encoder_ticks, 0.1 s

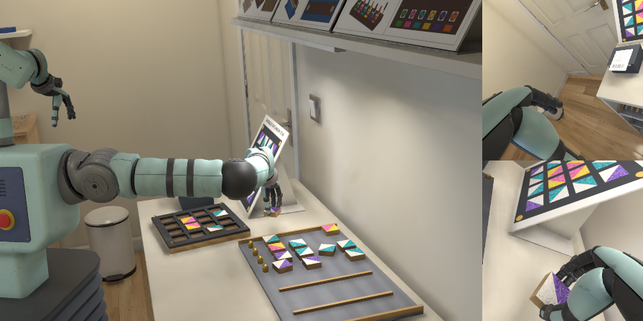R joints 16 86 -18 92 84 -54 41, 488 -531 76, 0 0 -100, 98 -19 0, 35, tips 13 15 105, 18 62 106, 3 63 105. L joints 146 59 -97 118 126 -88 113, 403 55 378, -1 0 -100, -100 0 1, 81, tips 13 10 103, 18 -89 104, 3 -90 105. Torso joints 255. Base. Camera -1067 -868 717, 92 25 -29, 24 -97 -8
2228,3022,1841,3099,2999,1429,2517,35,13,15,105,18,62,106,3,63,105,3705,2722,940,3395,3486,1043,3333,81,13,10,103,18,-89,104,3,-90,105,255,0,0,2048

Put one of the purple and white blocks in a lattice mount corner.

2337,2941,1799,3077,3035,1384,2389,20,14,28,102,18,54,104,3,58,104,3706,2721,940,3395,3487,1043,3334,81,13,10,103,18,-89,104,3,-90,105,255,0,0,2048
